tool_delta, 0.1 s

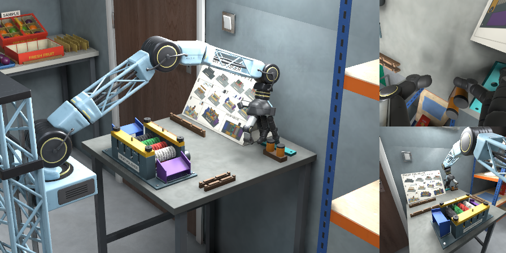R 254 1049 2240, -15 94 -32, 59 34 73, 45, tips 0 -35 158, 30 125 156, 0 33 160, -30 124 157. Base. Camera 1104, 0 40 92, 100 0 0

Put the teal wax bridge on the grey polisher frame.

R500499503501499499499t500500500i500499501m500500500r500500500 B500500500
